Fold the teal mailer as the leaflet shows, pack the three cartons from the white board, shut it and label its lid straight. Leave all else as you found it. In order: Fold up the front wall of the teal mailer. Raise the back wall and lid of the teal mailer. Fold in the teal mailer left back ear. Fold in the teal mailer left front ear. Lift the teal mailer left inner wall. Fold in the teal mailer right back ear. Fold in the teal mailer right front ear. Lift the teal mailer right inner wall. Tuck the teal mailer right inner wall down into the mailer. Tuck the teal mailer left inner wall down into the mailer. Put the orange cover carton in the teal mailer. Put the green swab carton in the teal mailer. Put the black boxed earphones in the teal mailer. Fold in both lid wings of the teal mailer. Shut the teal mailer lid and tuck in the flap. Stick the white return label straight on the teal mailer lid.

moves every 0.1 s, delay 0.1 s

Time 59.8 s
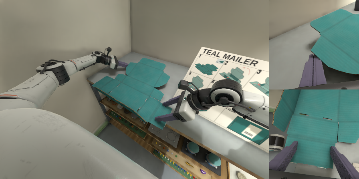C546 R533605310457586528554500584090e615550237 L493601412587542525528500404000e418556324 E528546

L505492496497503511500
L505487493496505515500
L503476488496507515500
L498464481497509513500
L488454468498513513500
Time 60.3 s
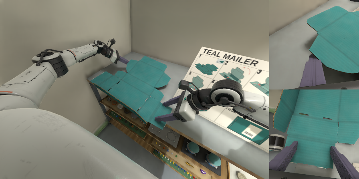C546 R533605310457586528554500584090e615550237 L494593409578560517521500402000e420545326 E528546

L479449455498516513500
L472454446499518511500
L466466441500520508500e466481482
L463486440500525505500e470492483
L463504443499528503500e477502486
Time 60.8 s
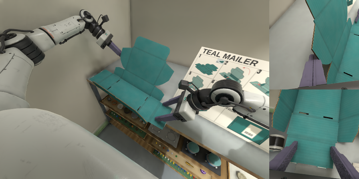C546 R533605310457586528554500584090e615550237 L481569384566575495492501400000e406530320 E528546

L468520450499525501500e479508487
L474531458499521500500e481510487
L480537467498518500500
L485539474498514501500
L489537479499508500500
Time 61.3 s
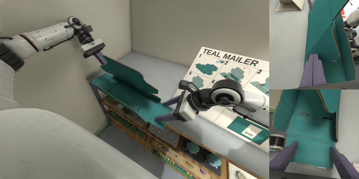C546 R534605310457586528554500584090e615550237 L466578361557577471454501411000e395534313 E528546

L492532484
L496521490
L501507497
L506489506499500501500
L512473515499498501500
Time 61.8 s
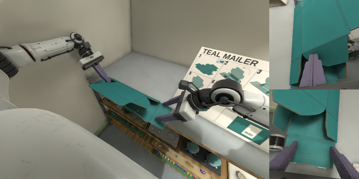C546 R533605310457586528554500584090e615550237 L460592352554576465445501416000e390537309 E528546

L518465523500491500500
L522464531500484500500
L529467543499479500500
L534475553500475500500e525488518
L533492561501472501500e527490518
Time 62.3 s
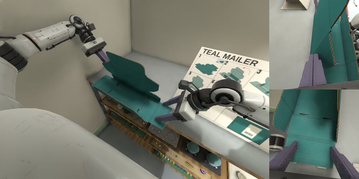C546 R533605310457586528554500584090e615550237 L470575367559577476463500407000e398533315 E528546

L527510564501471504500e530495518
L519527559501476507500e534499518
L509535547503487509500
L496528524512510509500
L486519504520530508500
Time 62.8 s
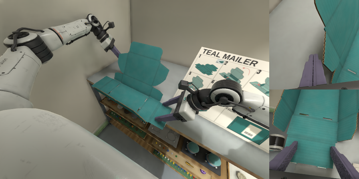C546 R533605310457586528554500584090e615550237 L482580394557582501502499400000e416531325 E528546

L481513496523539507500
L483512495520536507500
L490508497512521504500
L498503500504507501500
hold
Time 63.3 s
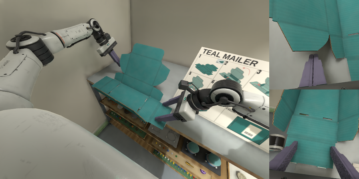C546 R533605310457586528554500584090e615550237 L474589395546589503449529419000e413533324 E528546

hold
L500501501
hold
L500501502
L500502502
hold
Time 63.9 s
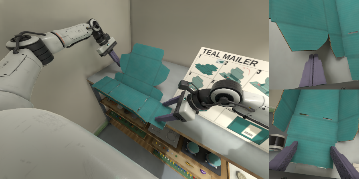C546 R533605310457586528554500584090e615550237 L474589395546589503448530420000e414533324 E528546

hold
R501511500
R501503500
R497493501
R481482506
R462474513501502501500e480485530
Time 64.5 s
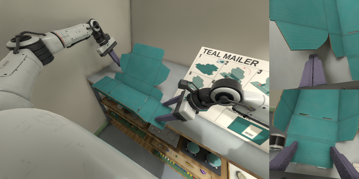C546 R533604309458586527554500584090e614549238 L474589395546589502448529420000e414533324 E528546

R454480520
R453488525501501501500
R453493529502502502500
R455499529502502502500 L500502499499500500500
R464515524501501502500 L501511495497501500500
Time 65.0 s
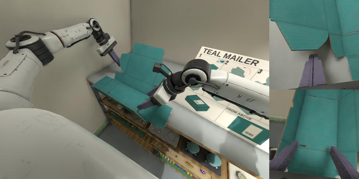C546 R512595319457585529556500583090e598544256 L474588395546589503448530420000e414533324 E528546

R475528518 L503520491495503500500
R487527510 L505524489495503500500
R496519503 L504523487495503500500
R501513500 L498515482495502500500
R501511499 L492506477496501500500e479499492
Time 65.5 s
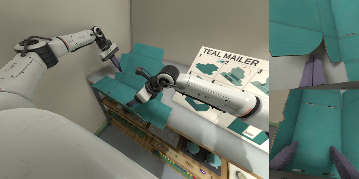C546 R497605329456584531557500582090e587549263 L476598390546588493445523420000e416537325 E528546

R501512499 L485502476e472497486
L479500477500500499500e468498483
R501512499499500499500 L476504475503500498500
L479500473506500494500
L488498468506501492500
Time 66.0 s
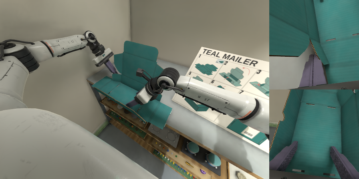C546 R497605329455583532557500582090e588550263 L467600377548588493445524420000e399537316 E528546

L499498466504503490500
L511499468503503489500
L519500473503503490500
L525501482501502494500
L528501491
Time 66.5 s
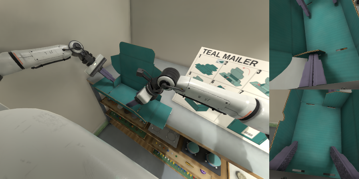C546 R497605329454583532557500582090e588550263 L468599361561579499448540424000e383538300 E528546

L528501498
L523502504
L513502504
L501501502
L484500499
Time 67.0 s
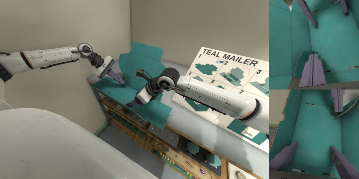C546 R497605329454583532557500582090e588550263 L481599358564577499448542425000e387539305 E528546

L470500499
L466500507499499502500
L470501517498499505500
L478501526497499508500
L481502527496498511500
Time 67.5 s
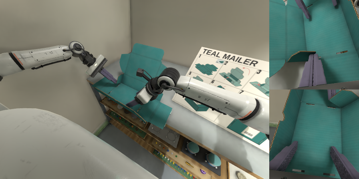C546 R497605329454583532557500582090e588550263 L468599361561579499448539424000e383539301 E528546

L466500509494498516500
L447497487493497522500
L441498470492497525500
L446500461492498524500
L455504460494499515500
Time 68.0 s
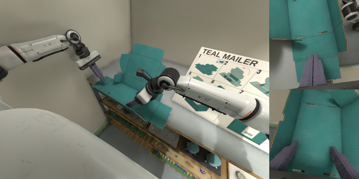C546 R497605329454583532557500582090e588550263 L449598363537593492443516419000e385537303 E528546

L464507460
L475506459499500501500e477504461
Re498505500 L488502460499500499500e482506466
L505500467495500494500e490505479
L520501477491500489500
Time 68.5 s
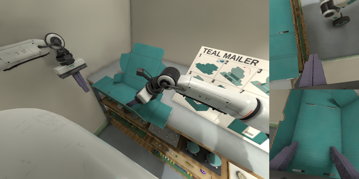C546 R497605329454583532557500582090e588550263 L429599338520597487443501418000e373538285 E528546

L526503493491501489500
L526502510494501492500
L520501522497500496500
L515500528
L516499530
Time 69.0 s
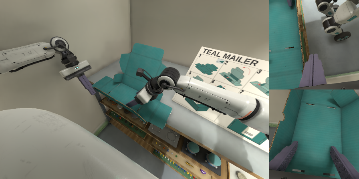C546 R497605329454583532557500582090e588551263 L440599337534591476443500418000e376538290 E528546

L520499529500500500500
L527499523498500497500
L532499514497499495500
L533499503497499494500
L531500493496500494500e507498507
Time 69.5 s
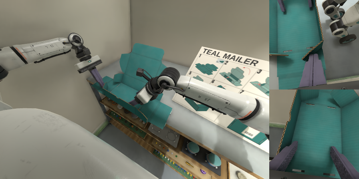C546 R497605329454583532557500582090e588551263 L451599349537589473443499418000e387537305 E528546

L526501485497500496500e501498501
L520501479499500498500e496500495
L512502477e491501491
L505502479
L502501487
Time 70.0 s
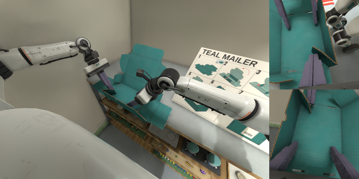C546 R497606329454583532557500582090e588551263 L465599342543585469443499418000e387538305 E528546

L500501498
L496500516
L490500529500500500500
L482501529501500502500
L475501521502500504500
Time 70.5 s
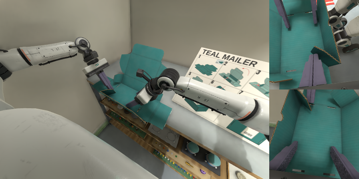C546 R497606329454583532557500582090e587551263 L464599344543585470443500418000e388538306 E528546

L469501512504500505500
L467500507506500506500
L469489510512499507500
L475479514517499507500
L485484510512499505500
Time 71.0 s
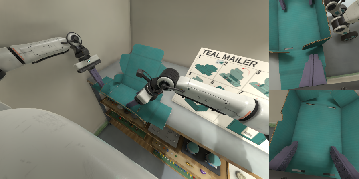C546 R497606329454583532557500582090e588551263 L448597351535592480443504418000e384537301 E528546

L495496504504500502500
L500501502
hold
hold
hold
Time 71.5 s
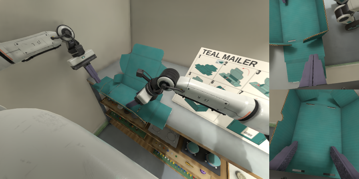C546 R497606329454583532557500582090e588551263 L444593354531595491443510418000e381537298 E528546

L482508495510499497500e480507469
Re499505500 L464516490520498494500e464515434
L460522489524497492500e466517420
L468528493524497491500e478516422
L479536498523497491500e489516434
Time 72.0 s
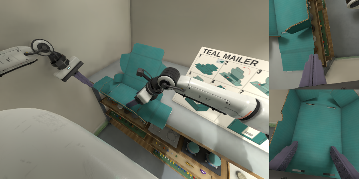C546 R497605329454583532557500582090e588551263 L433598350538591515447535422000e370541275 E528546

L492540506521497492500e496515454
L506534519515498494500
L515521528508499497500
L510502521
L501484509
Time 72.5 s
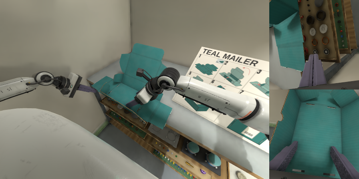C546 R497605329454583532557500582090e588551263 L430615356547576544456564437000e367546260 E528546

L497472504498500499500
L499466503496502498500e501502504
L505460501493504498500e502500513
R501512499 L513456497489505499500e503495523
L524457493485506499500
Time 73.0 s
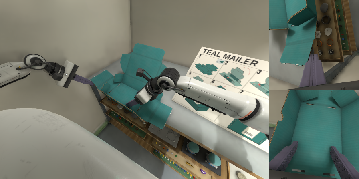C546 R497605330455583533558500581090e588551263 L432597358551578536455560434000e368546263 E528546

L532461490481507498500
L537469490480507498500
L539477491482506498500
L538484490484505497500
L536489490486504497500
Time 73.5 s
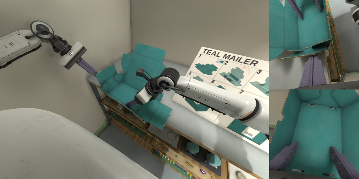C546 R497605330455583533558500581090e588551263 L450580352555583503448537423000e374539285 E528546

L531495491490503497500
L522499493495502497500
L495503505501499501500
L468507517508497505500
L453514522515494509500
